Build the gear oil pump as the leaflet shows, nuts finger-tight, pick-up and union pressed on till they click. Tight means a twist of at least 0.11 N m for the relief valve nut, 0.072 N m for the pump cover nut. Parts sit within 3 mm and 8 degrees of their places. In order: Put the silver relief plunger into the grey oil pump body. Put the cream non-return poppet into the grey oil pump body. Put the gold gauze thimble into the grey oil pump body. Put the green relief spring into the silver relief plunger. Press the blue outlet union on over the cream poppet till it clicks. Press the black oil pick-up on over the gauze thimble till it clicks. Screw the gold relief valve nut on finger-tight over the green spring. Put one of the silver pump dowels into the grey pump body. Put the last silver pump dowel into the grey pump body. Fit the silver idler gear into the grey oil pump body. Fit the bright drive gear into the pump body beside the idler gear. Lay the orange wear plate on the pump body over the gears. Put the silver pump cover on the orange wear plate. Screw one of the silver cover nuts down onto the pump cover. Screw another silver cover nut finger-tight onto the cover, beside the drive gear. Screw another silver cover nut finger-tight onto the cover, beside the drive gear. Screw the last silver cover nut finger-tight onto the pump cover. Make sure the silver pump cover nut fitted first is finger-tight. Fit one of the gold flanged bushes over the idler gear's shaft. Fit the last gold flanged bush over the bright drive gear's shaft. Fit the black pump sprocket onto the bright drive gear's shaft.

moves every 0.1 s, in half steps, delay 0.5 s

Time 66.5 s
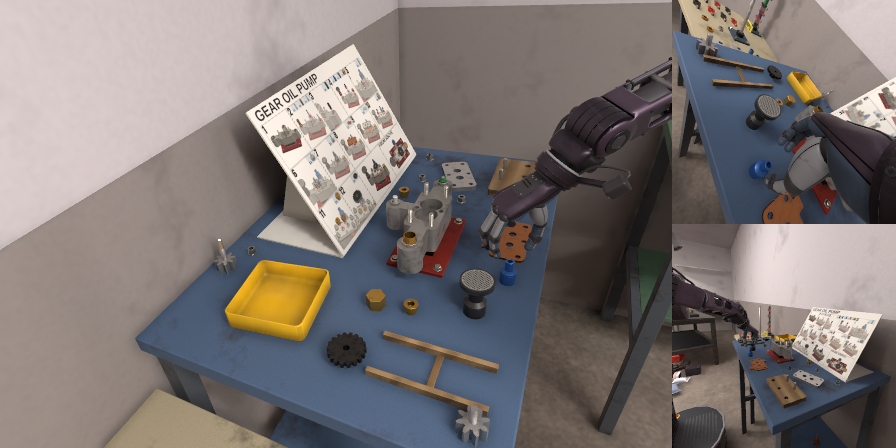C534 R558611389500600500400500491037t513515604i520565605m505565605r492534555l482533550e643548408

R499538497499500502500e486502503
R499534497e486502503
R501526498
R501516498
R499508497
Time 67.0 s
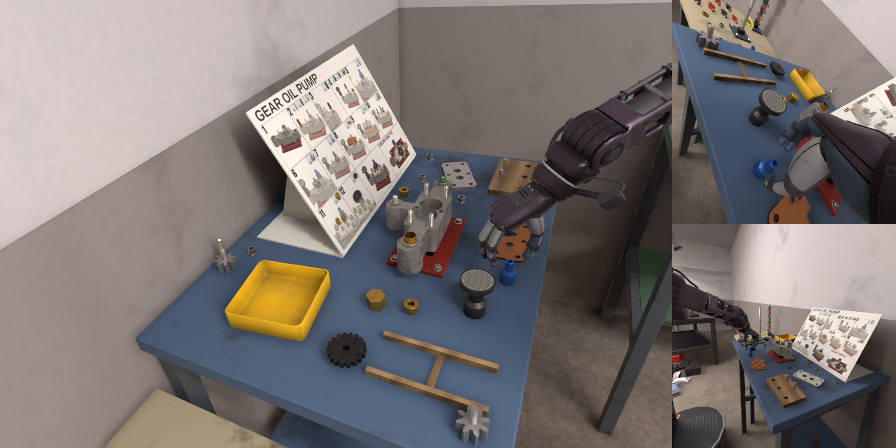C534 R557616389500600500400500491040t512513604i520566605m505565605r492534556l482533550e641549408

hold
hold
Rt500501500i500499500m500499500
Rt500505500i500495500m500495500
hold
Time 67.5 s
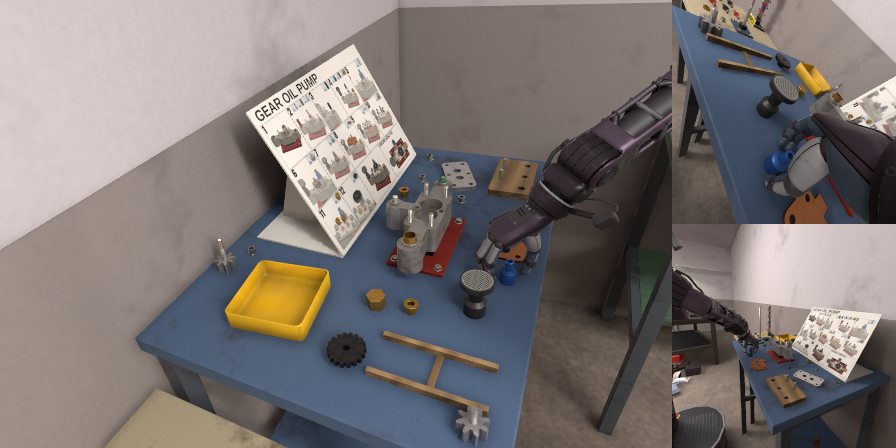C534 R558623389500600500400500491040t512513604i520566605m505566605r492534556l482533550e638549409

Ri500495500m500495500
Rt500504500i500496500m500496500
Ri500496500m500496500
Rt500503500i500496500m500496500
Rt500503500i500496500m500496500
Rt500503500i500496500m500496500
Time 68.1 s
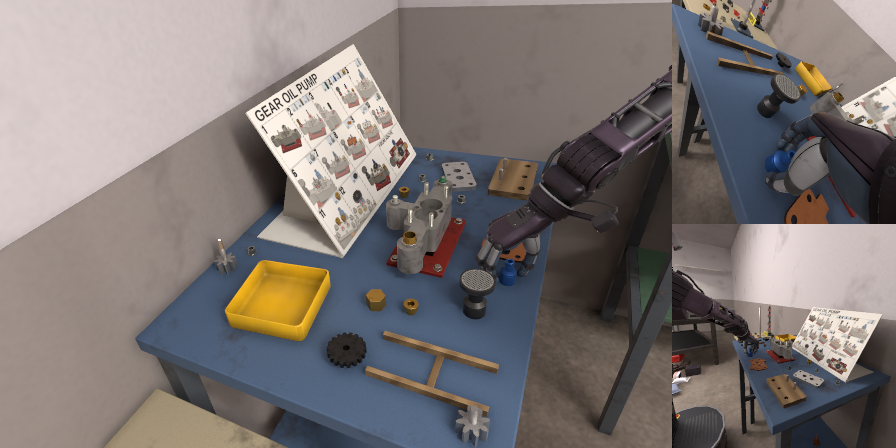C534 R557624389500600500400500491032t513517604i520561605m505561605r492534556l482533550e637550409

Rt500504500i500496500m500496500
Rt500499500i500495500m500501500
Rt500501500i500499500m500499500
Rt501509498i499498499m500496498r500500499l501500499
Rt501516496i499495498m500493497r500500497l501500498
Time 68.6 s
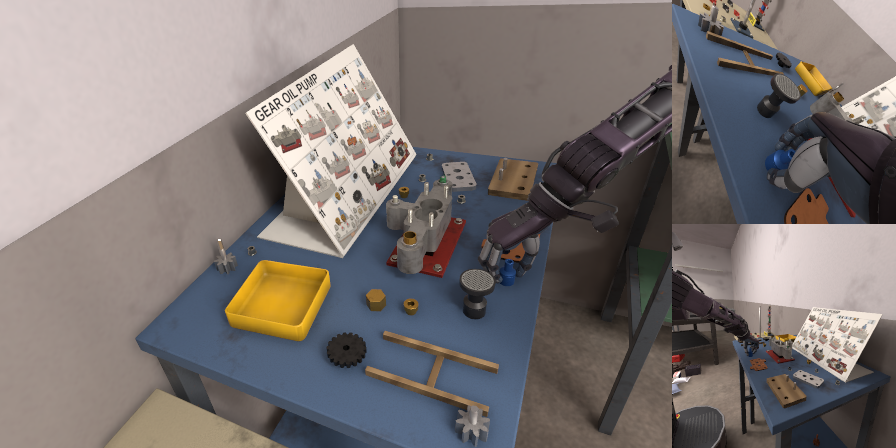C534 R557624389500600500400500491022t513521604i520555605m505555605r492534556l482533550e637549409

Rt501511498i499496499m500496499
Rt501511497i499495498m500495498l501500498
R499498497t501511497i499494498m500494498r500500498l500500498
R501492498t501513496i499493498m500492497r500500498
R499480502r500500498l500500498
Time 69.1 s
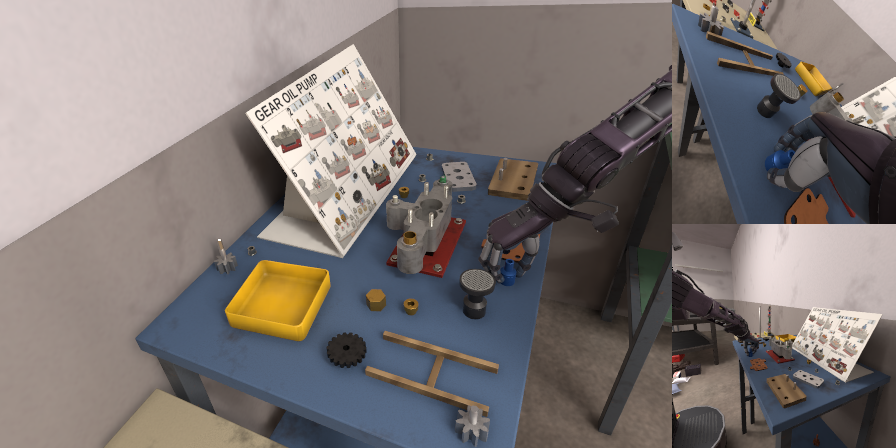C534 R557624389500600500400500491019t513522604i520553605m505554605r492534555l482533550e637549409

R492456509r500500498
R482434524t501514496r500500498l500501498
R465416553501500498500r500500498
R444410581i499493498r500500498l500501498
R423414595t501515496m499492497r500501498
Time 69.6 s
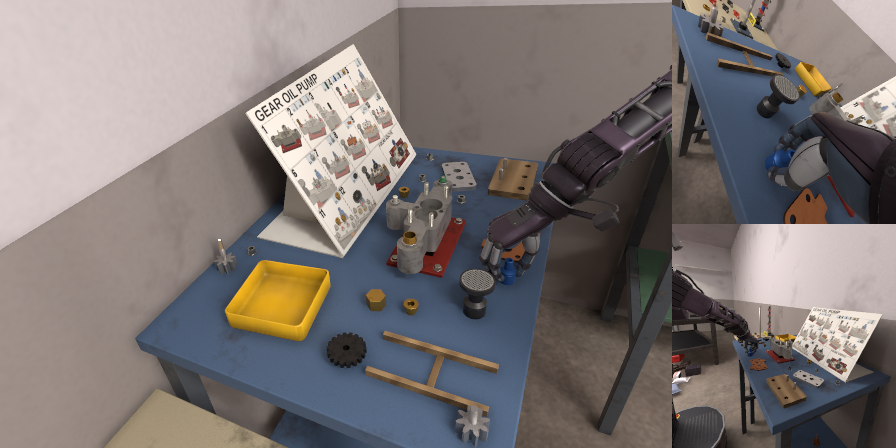C534 R557623389500600500400500491018t513523604i520553605m506554605r492534552l482533547e638549409

R408432595t501517495i499492498m499491497
R393456582t501518495l500501499
R386478566i499491497r500501499e381484495
R391494552e379492487
R406502544m500490496
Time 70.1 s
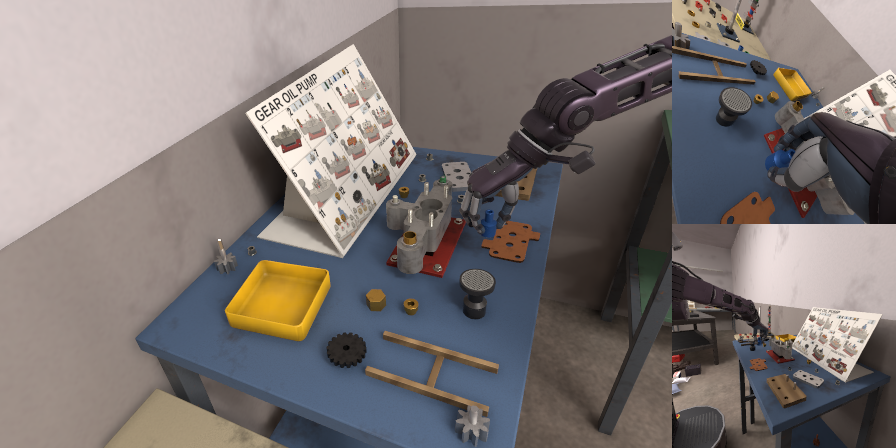C534 R549605402500600500400500491017t513523604i520552605m506554605r492534549l482534544e638545409

R436512527
R467520514i498492497r499501500
R488514504
hold
hold
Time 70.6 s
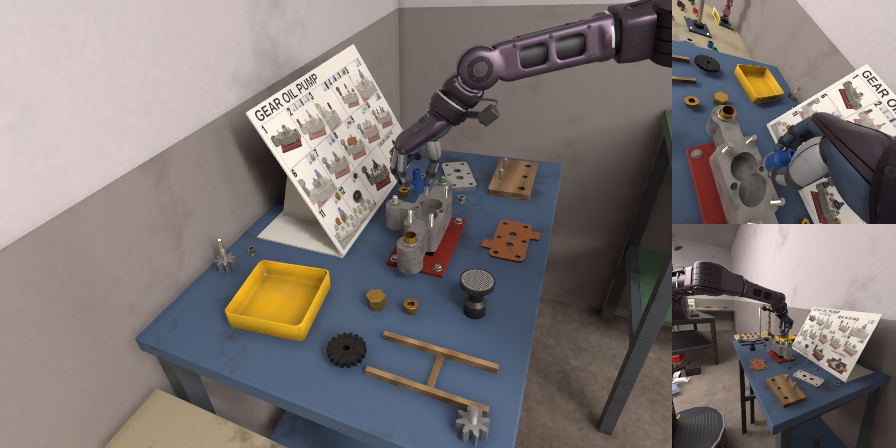C534 R523596420500600499400500491017t512523604i520552605m505553605r492535547l482535543e612541408

hold
hold
hold
R504498498
hold
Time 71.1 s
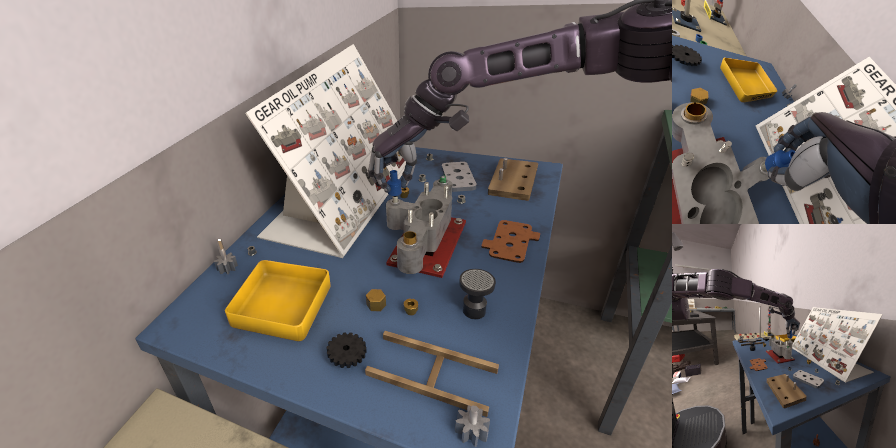C534 R516599423500600500400500491017t512523604i520552605m505553605r491536547l482535543e600543406

R502498497
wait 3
R501500496
R501504496502500501500
R501506496
R502508497
R501508498
R501508498
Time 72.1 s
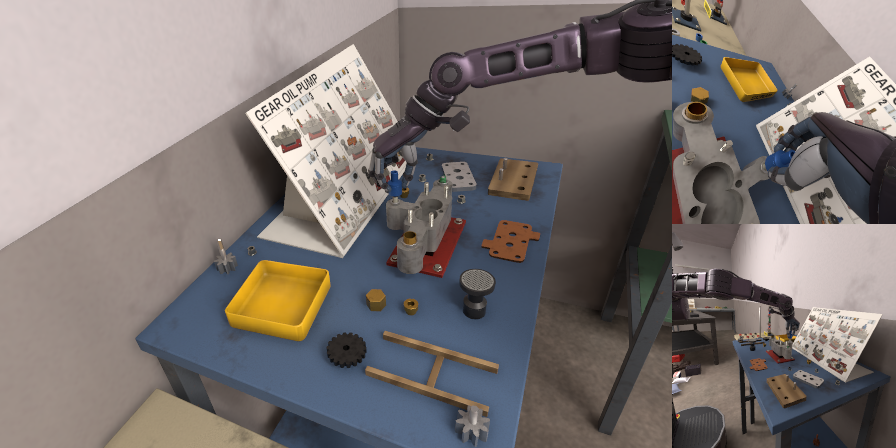C534 R516599423500600500400500491017t512523604i520552605m505553605r491536547l482535543e601543406

R501508498
R502508497t503518494
R501508496
R501508496
R499508497
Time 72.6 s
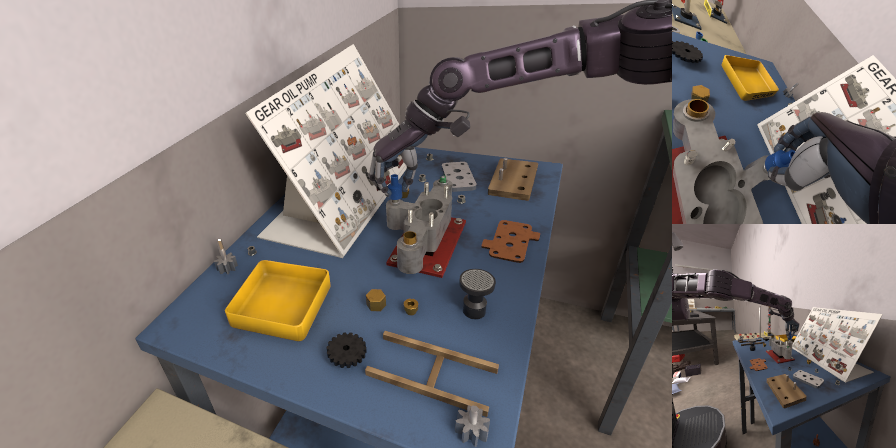C534 R516601423500600501400500491017t512523604i520552605m505553605r491536547l482535543e601544406

R501508498
hold
hold
R502502497
R502504497
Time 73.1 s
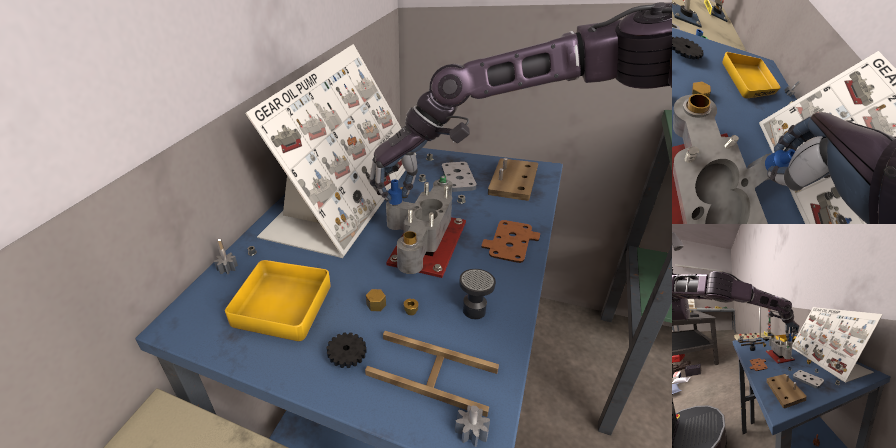C534 R516604423500600501400500491017t513523604i520552605m505553605r491536547l482535543e600546406

R502506497
R502508497
hold
R501506496
hold
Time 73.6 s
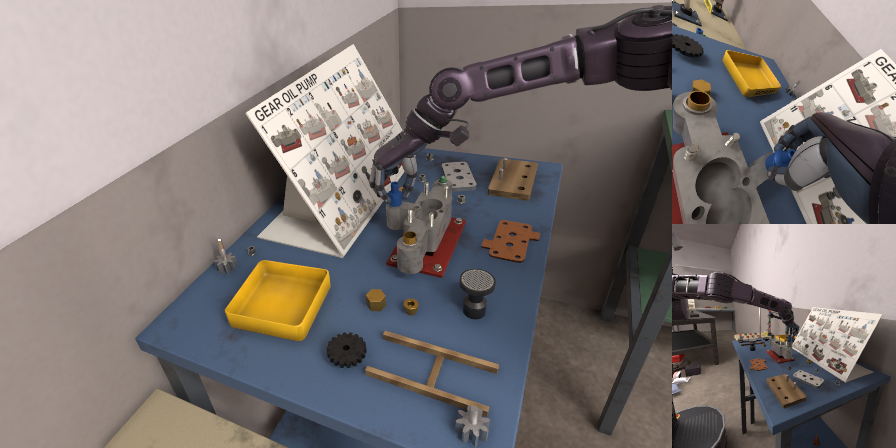C534 R516605423500600501400500491017t513524604i520552605m505553605r491536547l482535543e600546406

hold
hold
R502502497
hold
R502500497t501518495
R502498497
R501496496
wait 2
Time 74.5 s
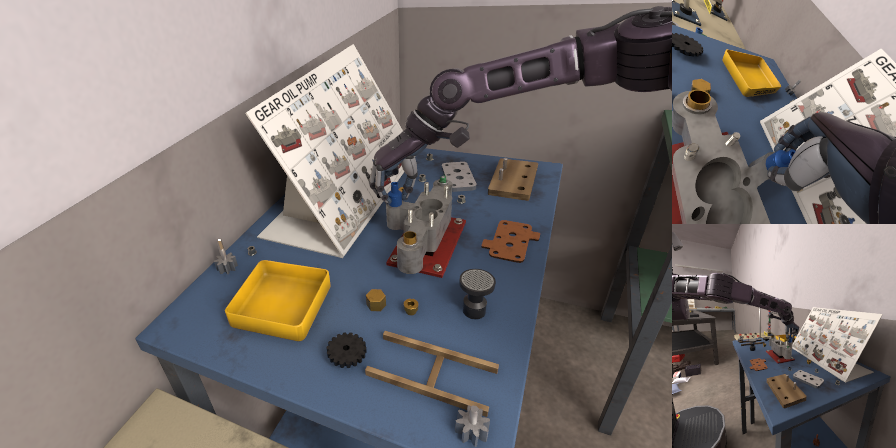C534 R516605423499600501400499491017t513523604i520552605m505553605r491536547l482535543e600546406

Rt501514496i499494498m500493497
Rt500505499i500498500m500497499
Rt500499500i500501500m500501500
Rt500497500i500503500m500503500
R502498497t500495500i500505500m500505500
Rt500493500i500509500m500509500r500500501l501498502
Rt500495500i500507500m500507500r500498505l501498503
Rt500498500m500504500r500499504l500499505
Rl500499503
Rr500500502
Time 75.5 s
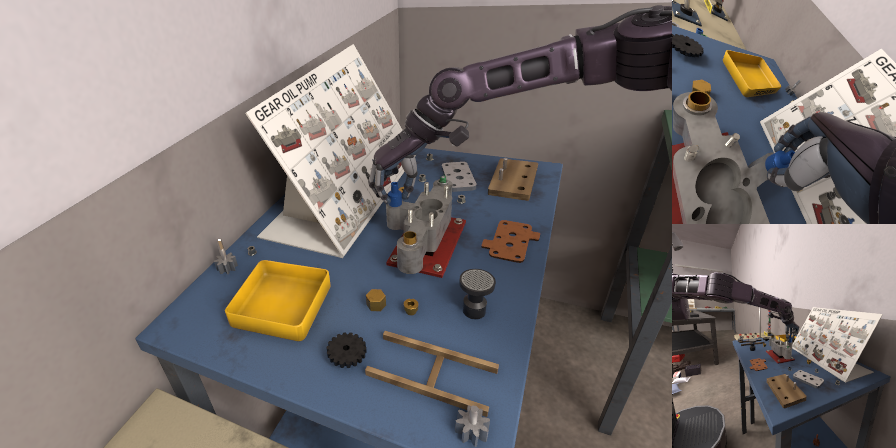C534 R516605423500600501400500491021t512521605i520554605m505555606r491536547l482535543e600546406

Rl500500501
Rr500500502l500500501
R501494498l500500501
R501478498r500500502l501500501
R502460494l501500501
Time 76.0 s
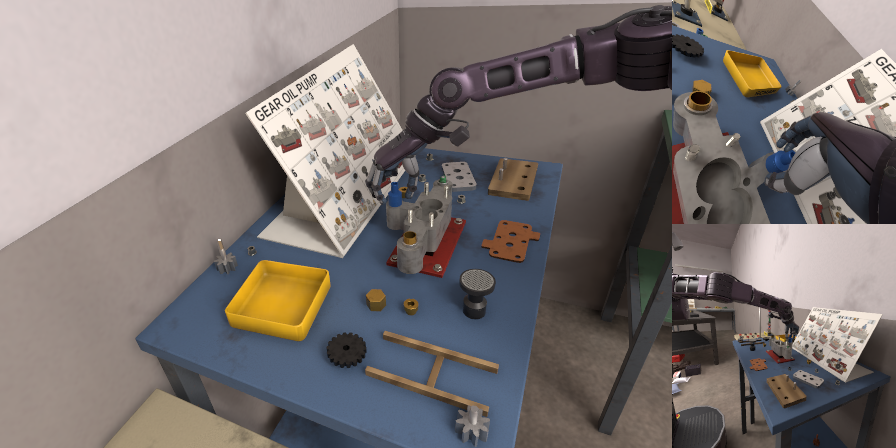C534 R516605423500600501400500491034t512516605i520562605m505563606r491534552l482533548e600546406

R507460478
R514468457500496500500l500500501
R525482423500494500500e538470508
R531492391500490500500
R536498373500488500500r500499501
R542500365498488499500
R560510362498488499500
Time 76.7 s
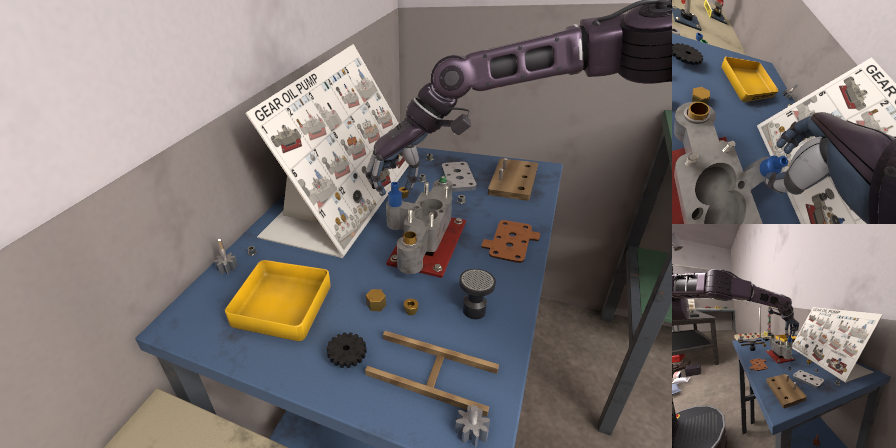C534 R516599422500600501400500491034t512516605i520562605m505563606r491534555l482533549e602543406

R577524366498486499500
R581536393497488501500e542512506
R572540423498490499500
R544528459498494499500
R518512483
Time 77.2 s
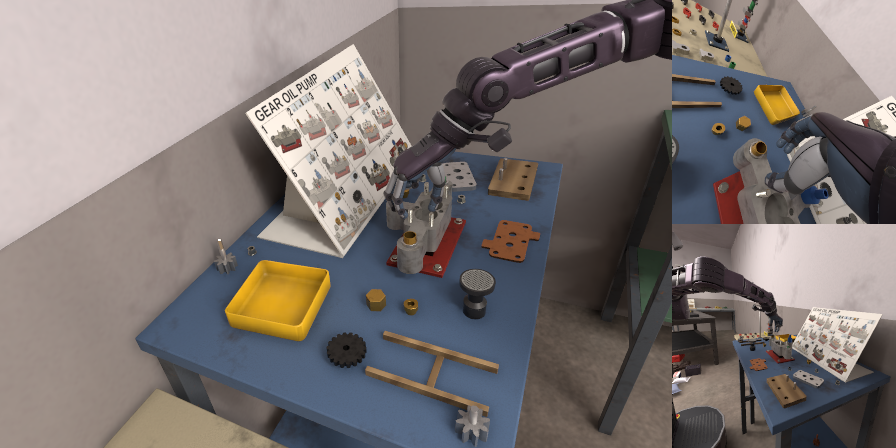C534 R524597396499600501401500483034t512516605i520562605m505563606r491534556l482533550e611537408

hold
hold
hold
hold
hold
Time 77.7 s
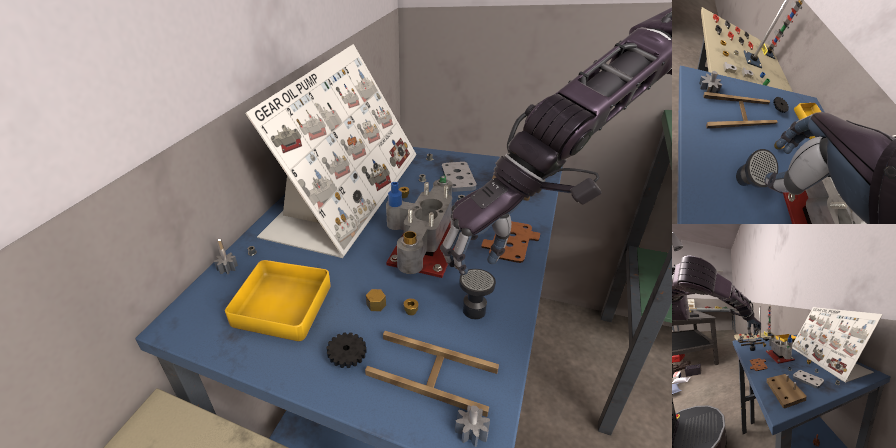C534 R541604373499600501403499475034t512516605i520562605m505563606r491533556l482533550e620540409

R498502499
hold
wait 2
Rt500495500i500506500m500505500
Rt500484500i500516500m500516500
Ri500515500
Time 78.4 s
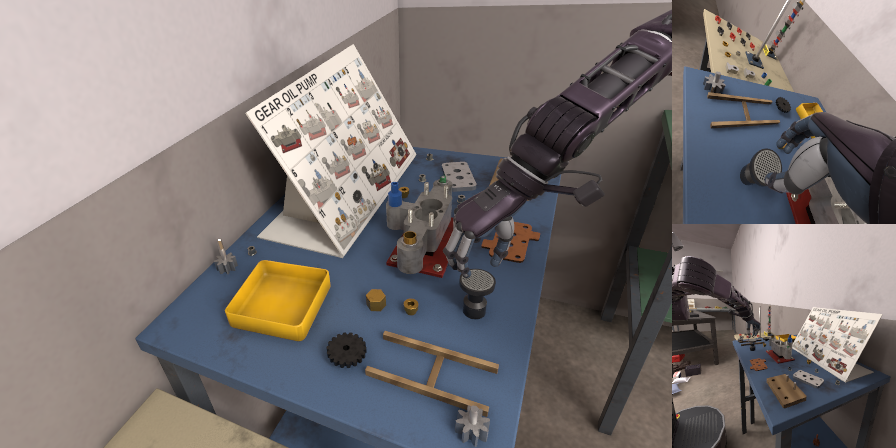C534 R541605373499600500403499474034t512516605i520562605m505563606r491533556l482533550e620540409

Ri500510500
hold
hold
hold
R499504497
R499510497
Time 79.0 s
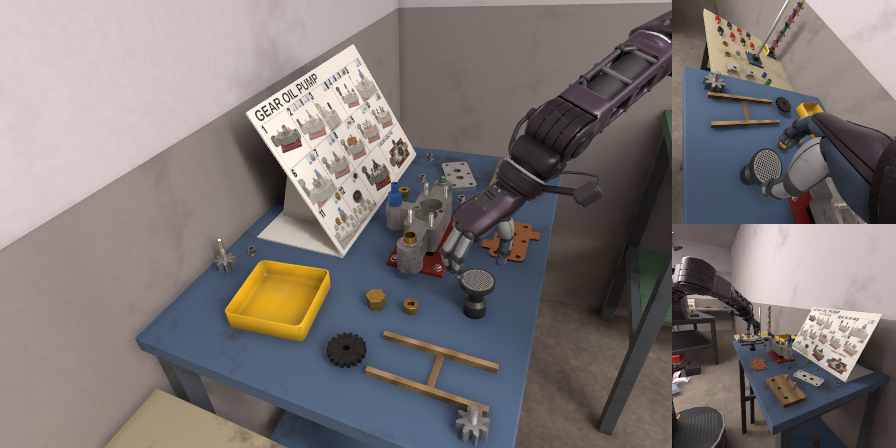C534 R541605373499600500403500474059t512504605i520575605m505576606r491533556l482533550e620540409

R499518497
R499524497
R499526497
R501526498
R501518498
R499510497
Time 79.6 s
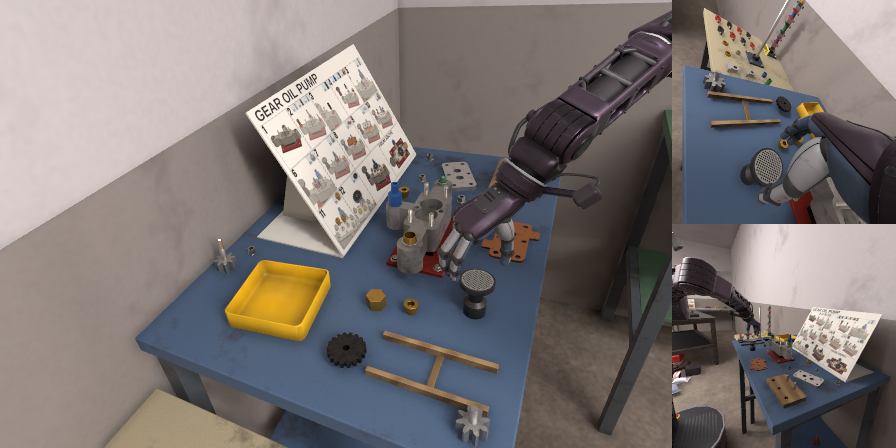C534 R541606373499600500403500474067t512499605i520579605m505579606r491533556l482533550e619541409

R499504497
hold
hold
Rt500504500i500495500m500495500
hold
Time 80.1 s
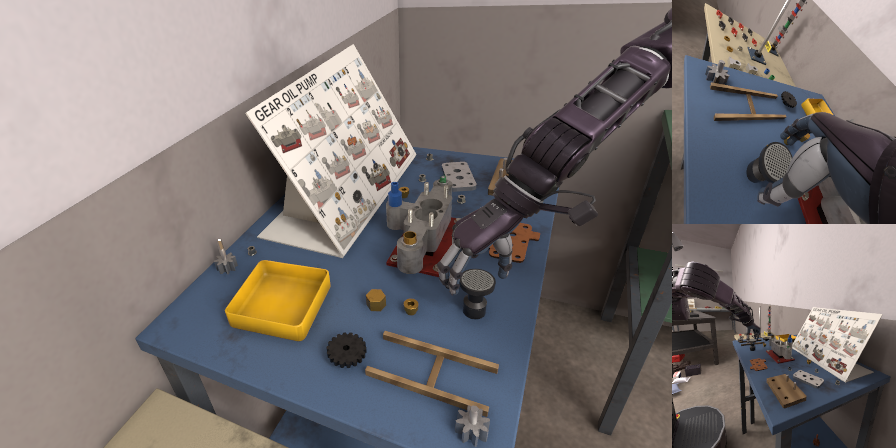C534 R541612373500600500403500474067t512499605i520579605m505579606r491533556l482533550e618543409

hold
Rt500504500i500495500m500495500
Rm500495500
Rt500504500i500495500m500495500
Rt500504500i500495500m500495500
Ri500495500m500495500
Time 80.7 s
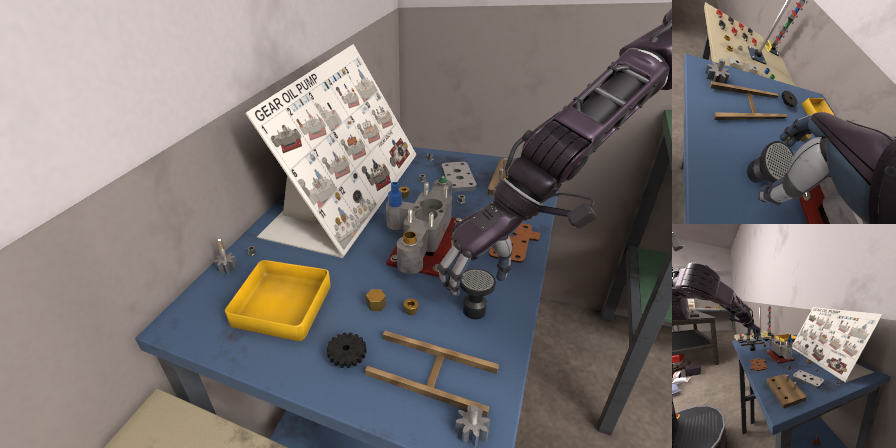C534 R541613373499600500403500474060t512502605i520575605m505575606r491533556l482533550e618544409

Rt500504500i500495500m500495500
Rt500499500i500499500m500499500
Rt501508500i500497500m500496499r500500499l500500499
Rt501518498i499493499m500493498r500500497l501500498
Rt502524496i499489498m500489497
